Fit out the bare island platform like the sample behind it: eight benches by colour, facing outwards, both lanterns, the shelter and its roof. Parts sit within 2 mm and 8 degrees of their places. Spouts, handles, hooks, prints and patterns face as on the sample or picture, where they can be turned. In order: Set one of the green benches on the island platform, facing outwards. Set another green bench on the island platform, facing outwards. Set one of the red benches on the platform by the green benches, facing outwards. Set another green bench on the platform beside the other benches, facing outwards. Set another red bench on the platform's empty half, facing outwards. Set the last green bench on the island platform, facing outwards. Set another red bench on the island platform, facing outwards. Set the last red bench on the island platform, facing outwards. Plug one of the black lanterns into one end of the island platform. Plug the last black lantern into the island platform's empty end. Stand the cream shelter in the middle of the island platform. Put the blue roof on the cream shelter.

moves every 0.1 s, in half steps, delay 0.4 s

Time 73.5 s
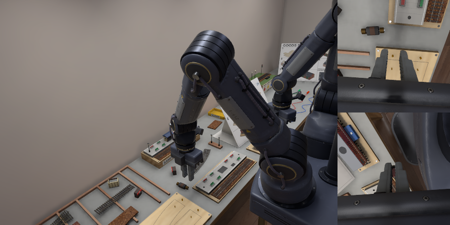C527 R599654466501600501539500408005e626529433 L504662424500600500572500430020e519541379

R395538476497474503500
R400540493497476503500
R412540509499478501500
R432534520499482501500
R451526523500486503500
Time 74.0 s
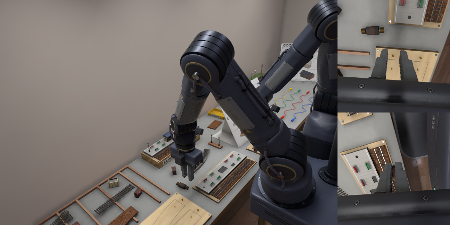C527 R577660455501600501557500418005e609536426 L504662424500600500572500430020e519541379

R472514517500490503500
R488506508
hold
hold
R503498500
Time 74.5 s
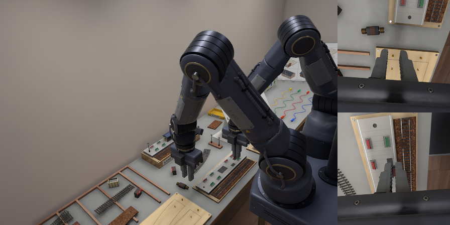C527 R556670458501600500571500429005e590545430 L504662424500600500572500430020e519541379

hold
hold
hold
R504500502
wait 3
R500512500
R500524500
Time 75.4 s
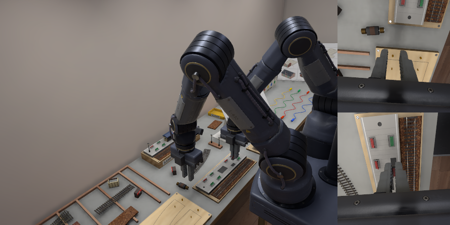C527 R555670459500600500572500430005e589546432 L504662424500600500572500430020e519541379

R500530500
R501528499
R503522500
R503516500
R503512500
R503512500
